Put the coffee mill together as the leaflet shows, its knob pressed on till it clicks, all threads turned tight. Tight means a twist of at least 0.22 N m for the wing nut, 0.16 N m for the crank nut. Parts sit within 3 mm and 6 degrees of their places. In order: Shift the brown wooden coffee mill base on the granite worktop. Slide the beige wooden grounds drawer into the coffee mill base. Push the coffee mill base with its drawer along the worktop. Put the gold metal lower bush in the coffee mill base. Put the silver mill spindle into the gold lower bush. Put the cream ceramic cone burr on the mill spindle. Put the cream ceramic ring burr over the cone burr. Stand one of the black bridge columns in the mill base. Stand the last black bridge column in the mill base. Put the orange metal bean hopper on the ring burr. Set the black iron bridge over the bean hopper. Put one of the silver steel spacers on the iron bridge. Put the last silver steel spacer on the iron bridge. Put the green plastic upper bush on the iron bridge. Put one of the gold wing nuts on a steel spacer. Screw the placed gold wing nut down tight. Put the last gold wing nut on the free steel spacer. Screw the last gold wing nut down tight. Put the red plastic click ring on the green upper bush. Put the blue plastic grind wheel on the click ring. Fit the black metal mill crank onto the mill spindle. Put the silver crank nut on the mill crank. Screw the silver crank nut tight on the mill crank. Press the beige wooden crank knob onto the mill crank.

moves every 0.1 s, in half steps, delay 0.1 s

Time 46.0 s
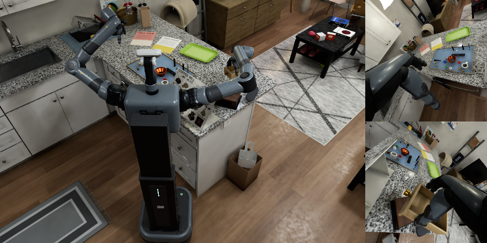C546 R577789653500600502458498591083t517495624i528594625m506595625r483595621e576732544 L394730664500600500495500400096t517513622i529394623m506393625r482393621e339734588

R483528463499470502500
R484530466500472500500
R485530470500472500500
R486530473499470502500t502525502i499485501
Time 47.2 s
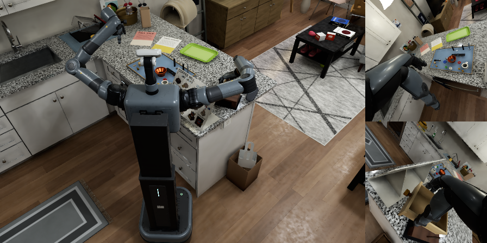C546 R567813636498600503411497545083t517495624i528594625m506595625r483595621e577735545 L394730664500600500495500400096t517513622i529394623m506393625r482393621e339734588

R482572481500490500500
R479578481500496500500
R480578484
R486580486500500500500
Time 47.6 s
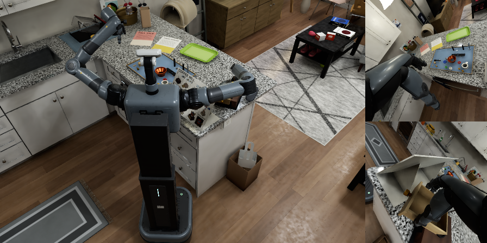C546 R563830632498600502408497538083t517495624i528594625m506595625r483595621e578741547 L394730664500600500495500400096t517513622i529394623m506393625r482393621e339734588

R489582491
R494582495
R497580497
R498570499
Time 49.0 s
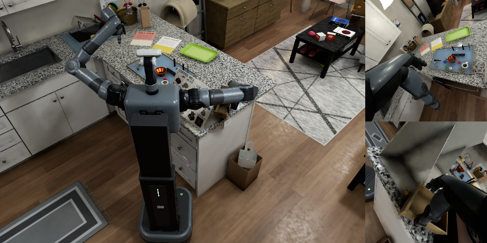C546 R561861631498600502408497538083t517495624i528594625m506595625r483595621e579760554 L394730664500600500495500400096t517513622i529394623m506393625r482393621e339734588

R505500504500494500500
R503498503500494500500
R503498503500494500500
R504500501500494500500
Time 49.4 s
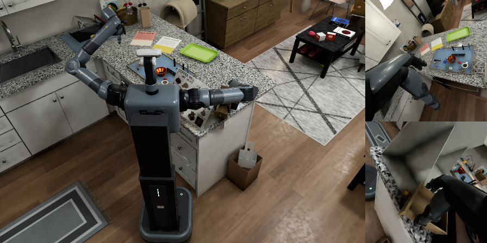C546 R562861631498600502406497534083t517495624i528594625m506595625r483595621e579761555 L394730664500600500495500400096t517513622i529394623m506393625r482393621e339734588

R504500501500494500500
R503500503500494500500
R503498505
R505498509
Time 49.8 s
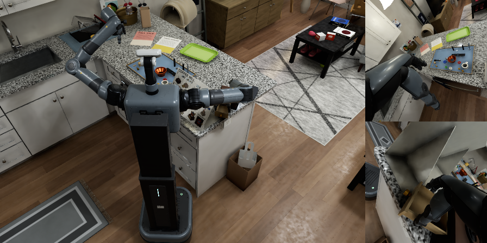C546 R563861632498600502405497530083t517495624i528594625m506595625r483595621e579762556 L394730664500600500495500400096t517513622i529394623m506393625r482393621e339734588

R504500511
R504500508
R505498504
R506498499
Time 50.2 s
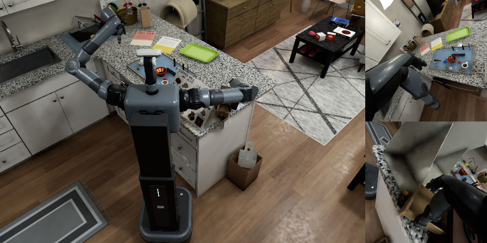C546 R564861634498600502405497530083t517495624i528594625m506595625r483595621e578764557 L394730664500600500495500400096t517513622i529394623m506393625r482393621e339734588

R505500497
R505500497
R500498500500504500500
R495498503500510500500
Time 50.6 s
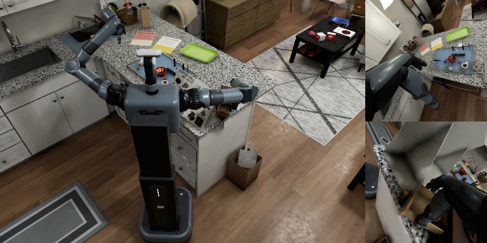C546 R565861633498600502405497530083t517495624i528595625m506595625r483595621e578764557 L394730664500600500495500400096t517513622i529394623m506393625r482393621e339734588

R494500508501512498500
R497500507503510500500
R500498510502506501500
R501498511
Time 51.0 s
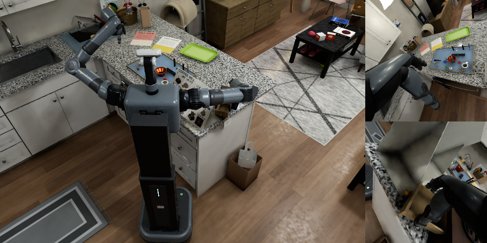C546 R564861635498600503407497537083t517495624i528595625m506595625r483595621e579763556 L394730664500600500495500400096t517513622i529394623m506393625r482393621e339734588

R501500508
R500500503
hold
hold
Rt501524502i499484501
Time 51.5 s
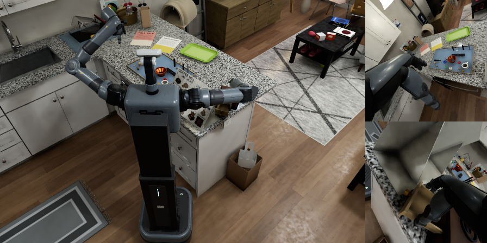C546 R564861637498600503407497538083t517495624i528595625m506595625r483595621e578764557 L394730665500600499495499400096t517513622i529394623m506393625r482393621e339734588

hold
R502500507
R506500518
R510500526
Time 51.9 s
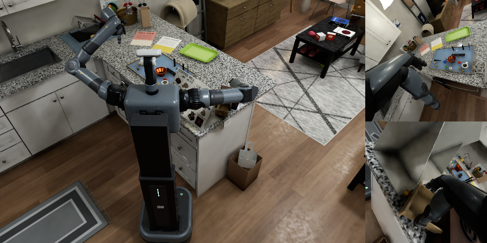C546 R564861637498600503408497538083t517495624i528594625m506595625r483595621e578764557 L394730664500600500495500400096t517513622i529394623m506393625r482393621e339734588

R510502529498500499500
R506502521t500512502i500492501m500496500r500498500
Rt500501500i500500501m500499500r500500501
R500500500t500499500i500501500m500501500r500501500
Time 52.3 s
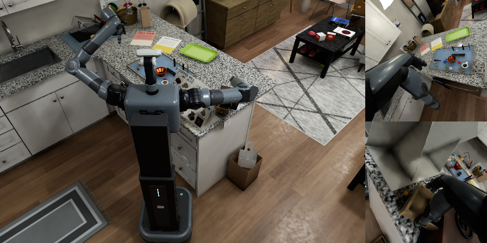C546 R566861642498600502407497538083t517495624i528595625m506595625r483595621e577768561 L394730665500600499495500400096t517513622i529394623m506393625r482393621e339734588

Rt500499500i500501500m500502500r500502500
R500498500t500499500i500502500m500502500r500502500
Rt500499500i500503500m500503500r500503500
Rt500493498i501509499m500510500r499510500
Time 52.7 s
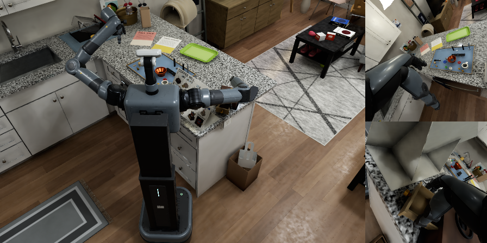C546 R566861642498600503407497538088t517492623i528597625m506597625r483597621e577768562 L394730664500600500495500400096t517513622i529394623m506393625r482393621e339734588

Rt500488495i501513496m500515497r499514497
Ri501511495r499512496
Rt500495497
hold
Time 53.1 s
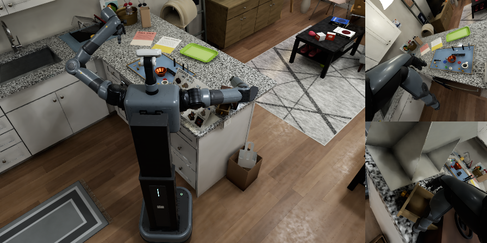C546 R566861643498600503407498538096t517482619i529609622m506611623r482610619e577768562 L394730664500600499495500400096t517513622i529394623m506393625r482393621e339734588

hold
hold
hold
R500492490
R499482479
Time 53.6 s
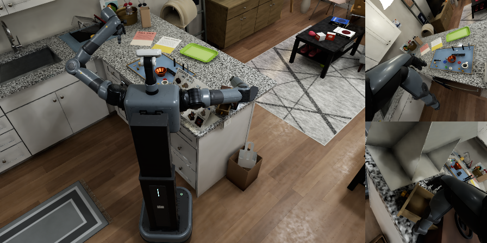C546 R566861642498600503407497538096t517481618i530612620m506613622r481613617e577768562 L394730665500600499495500400096t517513622i529394623m506393625r482393621e339734588

R501478467
R503480461
R506488458
R505496455
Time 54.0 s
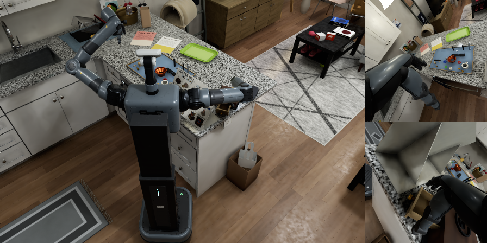C546 R566857635499600503407498538096t517481618i530612620m506613622r481613617e579762556 L394730664500600500495500400096t517513622i529394623m506393625r482393621e339734588

R505502455
R505502455
R505502455
R505502455
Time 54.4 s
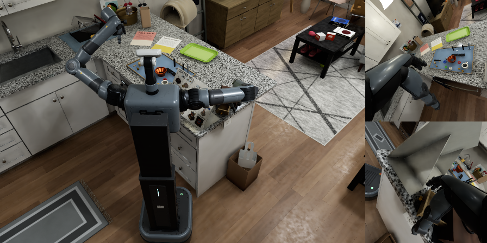C546 R568857625499600503408498538096t517481618i530612620m506613622r481613617e580756550 L394730665500600499495499400096t517513622i529394623m506393625r482393621e339734588

R507504457
R508508458
R510514459
R512520463
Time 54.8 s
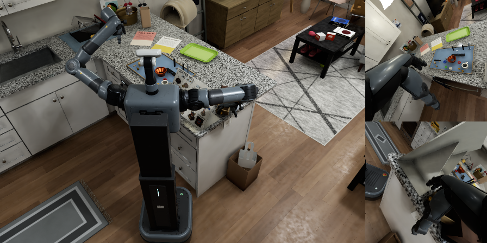C546 R569858615499600503407498538096t517481618i530612620m506613622r481613617e580751546 L394730664500600500495500400096t517513622i529394623m506393625r482393621e339734588

R509530473
R506534487e501516506
R507530503
R509520520
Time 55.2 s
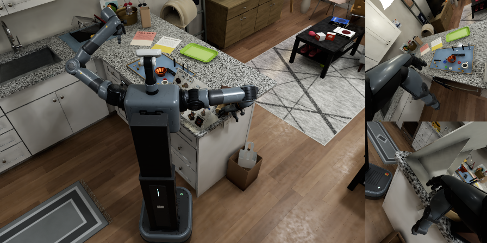C546 R571865611498600503407497538096t517481618i530612620m506613622r481613617e580753546 L394730664500600500495500400096t517513622i529394623m506393625r482393621e339734588

R512510533
R520500545r500499501
R524500556
R524504556
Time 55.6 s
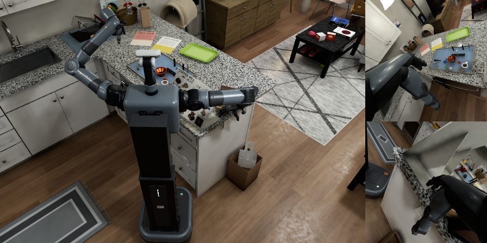C546 R574866616497600503407496536096t517481618i530612620m506613622r481615617e580759549 L393730663501600500495500400096t517513622i529394623m506393625r482393621e339734588

R524504556r500497502
R519500544r500499500
R513494528
R506494518
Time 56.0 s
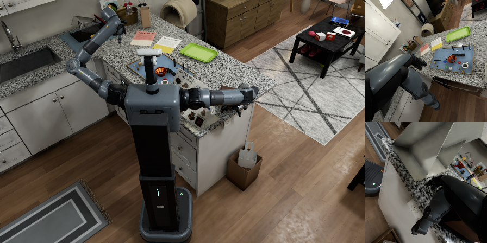C546 R578867628498600502407497537096t517481618i530612620m506613622r481612618e579765554 L394730665500600499496499400096t517513622i529394623m506393625r482393621e339734588

R504496514r500501500
R506498512
R507500511
R505502509
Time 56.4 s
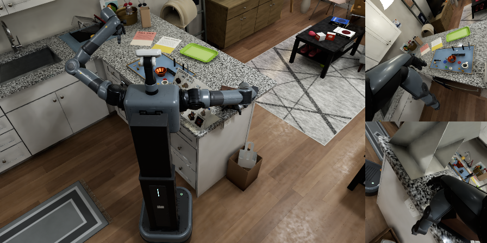C546 R579866630498600503407498538096t517481618i530612620m506613622r481613618e578767557 L393730664500600500495500400096t517513622i529394623m506393625r482393621e339734588

R501500508
R502498507
hold
hold
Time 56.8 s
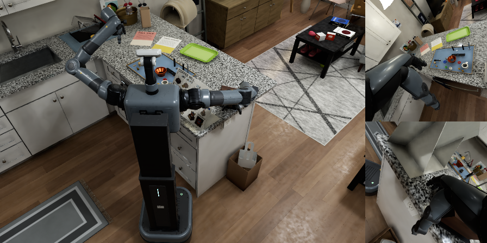C546 R580866632498600502407498538096t517481618i530612620m506613622r481613618e578769558 L394730664500600500495500400096t517513622i529394623m506393625r482393621e339734588

hold
R497492495
R493480484
R492460481
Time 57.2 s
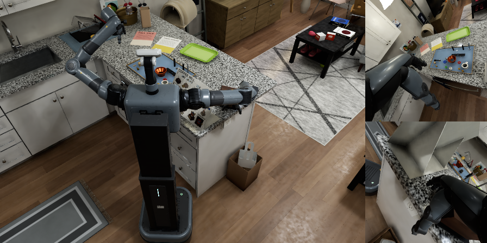C546 R580864631499600503407498538096t517481618i530612620m506613622r481613618e578768557 L394730665500600499495499400096t517513622i529394623m506393625r482393621e339734588

R494444482e508446481
R496436489
R498440496
R498466499
